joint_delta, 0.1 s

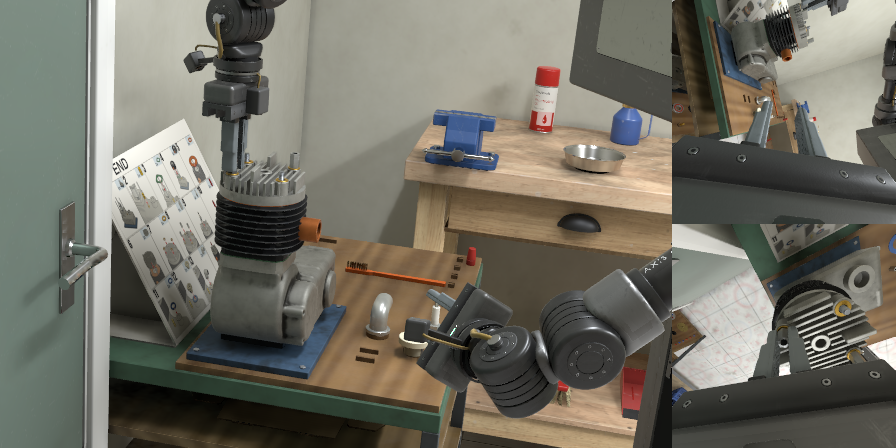R joints 93 -4 -119 26 -79 28 166, 683 -159 1118, 0 0 -100, -70 -72 0, 12. L joints 55 45 -97 64 5 67 -68, 536 225 1031, 1 -100 -9, -53 -8 84, 30. Torso joints 931. Base. Camera 1111 1360 1542, -35 -89 -31, -94 34 8

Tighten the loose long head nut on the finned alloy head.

R499495485491504514499510 L500499500498500501500500 B500500500
